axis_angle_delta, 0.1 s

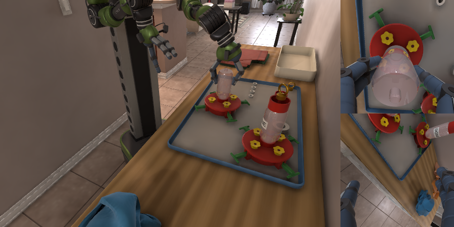R 492 -150 228, 64 11 -76, 77 -4 64, 126, tips 0 -75 146, 12 74 147, -12 74 147. L 619 55 138, 0 0 -100, 86 50 0, 49, tips 0 32 144, 12 -34 146, -12 -34 146. Base. Camera 1126 -529 510, -70 43 -57, 55 83 -5

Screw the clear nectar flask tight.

right position: 0.0 0.0 0.0; index: 0.0 0.0 0.0; middle: 0.0 0.0 0.0
left position: -0.1 0.0 -0.3; rotation: 0.00 0.01 -1.00 11.3; gripper: 3.5; thumb: 0.0 -2.0 -0.6; index: 0.0 1.7 -0.4; middle: 0.0 1.7 -0.4
base: 0.0 0.0 0.0
